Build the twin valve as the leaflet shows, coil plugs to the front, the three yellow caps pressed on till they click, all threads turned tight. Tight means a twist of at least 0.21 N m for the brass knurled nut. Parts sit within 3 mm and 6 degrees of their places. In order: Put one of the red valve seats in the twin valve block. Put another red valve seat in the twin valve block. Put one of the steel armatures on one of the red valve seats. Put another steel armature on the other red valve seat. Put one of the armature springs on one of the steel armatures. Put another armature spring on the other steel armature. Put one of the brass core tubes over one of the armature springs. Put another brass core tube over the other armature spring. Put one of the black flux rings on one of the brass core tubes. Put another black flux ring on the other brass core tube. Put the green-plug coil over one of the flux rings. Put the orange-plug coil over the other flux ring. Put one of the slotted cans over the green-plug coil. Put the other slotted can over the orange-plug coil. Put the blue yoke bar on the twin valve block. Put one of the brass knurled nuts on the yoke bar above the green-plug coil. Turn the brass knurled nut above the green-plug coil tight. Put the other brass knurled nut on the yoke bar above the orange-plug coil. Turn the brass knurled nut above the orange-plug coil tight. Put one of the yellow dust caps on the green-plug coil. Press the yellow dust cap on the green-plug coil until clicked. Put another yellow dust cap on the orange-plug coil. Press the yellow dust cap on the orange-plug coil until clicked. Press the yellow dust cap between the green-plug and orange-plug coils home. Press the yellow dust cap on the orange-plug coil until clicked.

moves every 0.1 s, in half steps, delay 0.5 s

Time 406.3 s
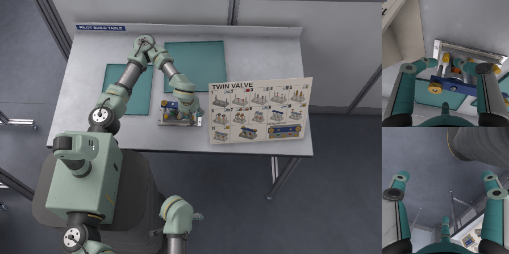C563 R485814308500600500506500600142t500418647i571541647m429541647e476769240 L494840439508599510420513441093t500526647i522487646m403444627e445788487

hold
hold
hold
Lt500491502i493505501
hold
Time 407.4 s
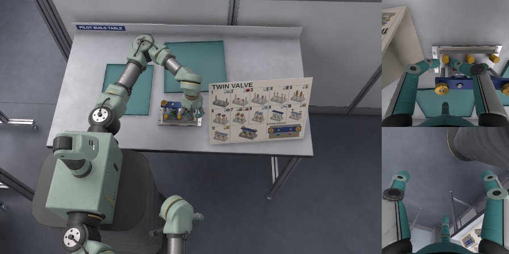C563 R485814308500600500506500600142t500418647i571541647m429541647e476769240 L494839438500600500411500454083t500517649i516491647m403444627e445788487

hold
L497506497
L497514497
L497520499503500501500
L497520499
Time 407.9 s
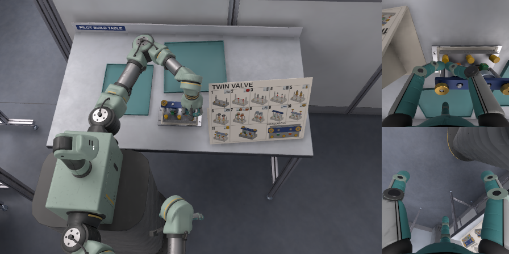C563 R485814308500600500506500600142t500418647i571541647m429541647e476769240 L494839438500600500411500454070t500508647i508496647m403444627e445788487

L496520500
L496522500500500500500
L494526500
L493530503i501500501
L495530504t500499500i504500503
Lt500499501i506500504
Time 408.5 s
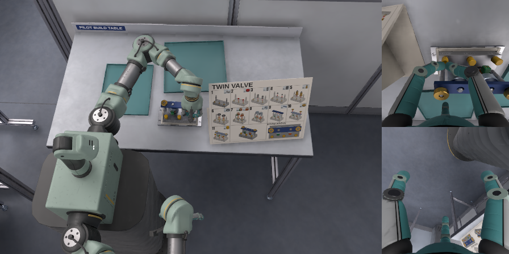C563 R485814308500600500506500600142t500418647i571541647m429541647e476769240 L494842438500600500411500454070t500508647i507496646m403444627e445789487

Li507502504
Lt500498501i508503504
Lt500498500i510504504
hold
hold
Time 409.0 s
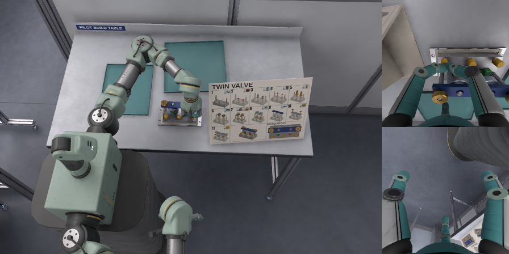C563 R484814308500600500506500600142t500418647i571541647m429541647e476769240 L494843438501600500411501454067t500508646i503496644m403444627e444790487

L498530505
L498532505
L498534505
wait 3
L501512504
L503494501
L503482501
L497472499t500500499i504499504
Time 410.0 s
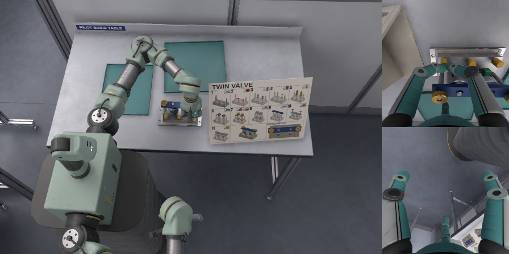C563 R484814308500600500506500600142t500418647i571541647m429541647e476769241 L494843438501600500411501454067t500507646i503496643m403444627e444790487

L479470496t500498498i502498502
L455470490t500498498i499498500
L429478494t500500501
L414488500
L423500507
L441508509
